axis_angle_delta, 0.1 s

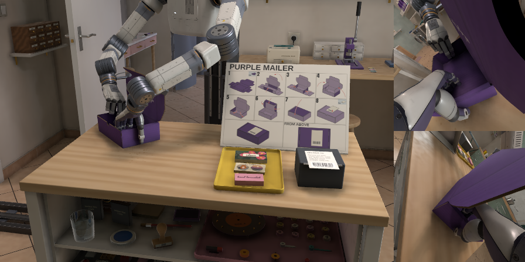R 522 13 32, 25 2 -97, 11 99 5, 12, tips 15 39 125, 23 66 125, 6 65 124, -11 43 58, -22 41 53. L 562 199 19, -7 2 -100, 8 100 2, 62, tips 15 -11 124, 21 -84 126, 4 -91 125, -12 -84 122, -28 -86 109. Base. Camera 1350 1332 541, -65 -68 -34, -72 70 -1

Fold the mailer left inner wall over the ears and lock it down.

right position: 0.0 -0.1 -0.1; rotation: 0.98 -0.18 -0.11 3.7; gripper: 0.0; thumb: 0.0 0.5 -0.1; index: 0.0 0.0 0.0; middle: 0.0 0.0 0.0; ring: 0.0 -0.1 0.1; little: 0.1 0.0 0.1
left position: 0.0 0.1 -0.1; rotation: 0.97 0.23 0.03 0.3; gripper: 6.1; thumb: 0.0 0.2 0.0; index: 0.0 -0.1 0.0; middle: 0.0 0.8 0.0; ring: 0.0 -0.2 0.0; little: 0.0 -0.1 0.0
base: 0.0 0.0 0.0
